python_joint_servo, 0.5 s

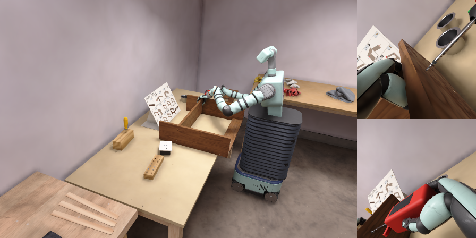R joints 33 14 1 81 106 -47 27, 624 -104 850, 11 99 1, 99 -11 1, 37, tips 11 15 104, 18 64 105, 4 64 105. L joints 59 36 -42 98 48 -94 85, 624 116 826, 16 0 -99, -99 0 -16, 12, tips 10 -26 104, 16 -51 105, 2 -52 104. Torso joints 173. Base. Camera 27 2137 1787, 33 -82 -47, -92 -39 4
right.servo_j([0.576, 0.248, 0.009, 1.409, 1.847, -0.828, 0.471])
right.gripper.move(0.037)
right.move_thumb(0.011, 0.015, 0.104)
right.move_index(0.018, 0.064, 0.105)
right.move_middle(0.004, 0.064, 0.105)
left.servo_j([1.029, 0.637, -0.739, 1.717, 0.840, -1.640, 1.483])
left.gripper.move(0.012)
left.move_thumb(0.010, -0.026, 0.104)
left.move_index(0.016, -0.051, 0.105)
left.move_middle(0.002, -0.052, 0.104)
torso.move(0.173)
base.move(0.000, 0.000, 0.000)

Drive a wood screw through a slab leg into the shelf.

right.servo_j([0.579, 0.239, -0.002, 1.414, 1.830, -0.816, 0.480])
right.gripper.move(0.022)
right.move_thumb(0.020, 0.044, 0.095)
right.move_index(0.018, 0.055, 0.104)
right.move_middle(0.004, 0.049, 0.101)
left.servo_j([1.030, 0.633, -0.741, 1.721, 0.837, -1.643, 1.487])
left.gripper.move(0.000)
left.move_thumb(0.019, -0.069, 0.076)
left.move_index(0.017, -0.019, 0.085)
left.move_middle(0.004, -0.036, 0.095)
